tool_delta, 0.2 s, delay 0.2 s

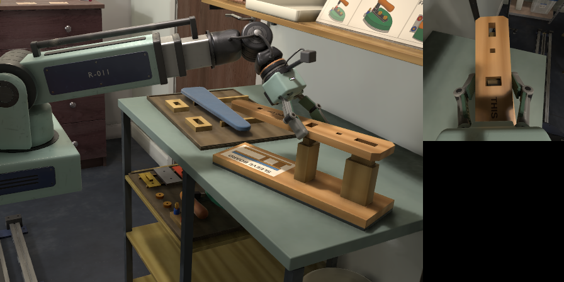R 229 362 984, 54 67 -52, -70 0 -72, 67. Base. Camera 506, 2 38 93, 100 -5 0

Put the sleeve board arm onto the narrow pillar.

R495500504500500500490
